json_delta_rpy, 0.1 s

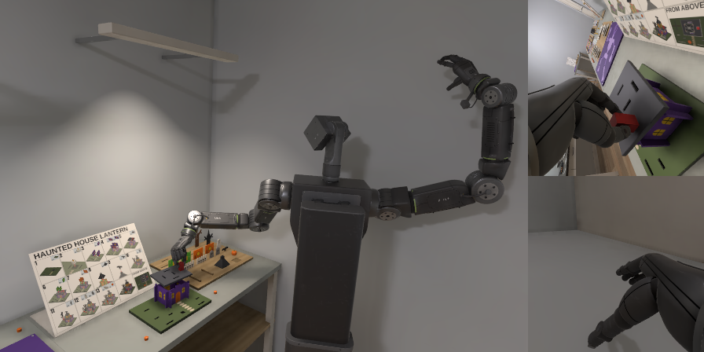R 129 -361 960, 96 28 -6, -8 45 89, 81, tips 13 -10 103, 18 89 104, 3 90 105, -11 90 102, -24 88 86. L 101 578 145, -30 -29 -91, 82 -56 -9, 6, tips 14 -26 104, 15 -52 106, 6 -38 52, -8 -36 47, -18 -35 43. Base. Camera -1123 108 818, 97 11 -21, 12 -99 6

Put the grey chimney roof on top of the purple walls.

{"left": {"position": {"x": -1.1, "y": -0.4, "z": -4.5}, "rotation": {"roll": 0.0, "pitch": 0.1, "yaw": 1.3}, "grip": 0.00}}
